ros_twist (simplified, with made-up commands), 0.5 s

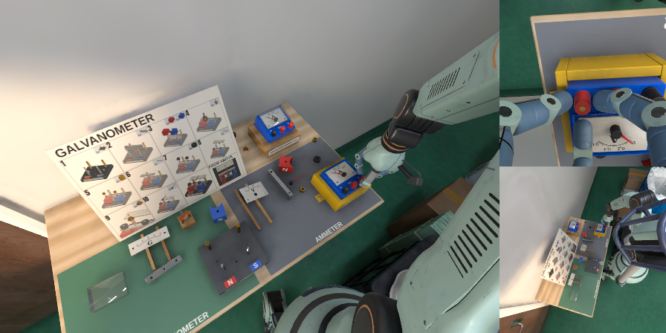R 347 -148 98, 0 0 -100, 10 99 0, 22, tips 0 -19 146, 17 9 146, -16 10 146. Base. Camera 40 206 677, 53 -4 -85, -7 -100 0

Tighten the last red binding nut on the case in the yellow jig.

twist: {linear: {x: 0.000, y: 0.000, z: -0.012}, angular: {x: 0.00, y: 0.00, z: 1.81}}
gripper: {position: 0.013}
thumb: {thumb_x: 0.000, thumb_y: 0.009, thumb_z: -0.001}
index: {index_x: -0.007, index_y: -0.003, index_z: 0.000}
middle: {middle_x: 0.009, middle_y: -0.003, middle_z: 0.000}
cmd_vel: {linear: {x: 0.000, y: 0.000}, angular: {z: 0.000}}
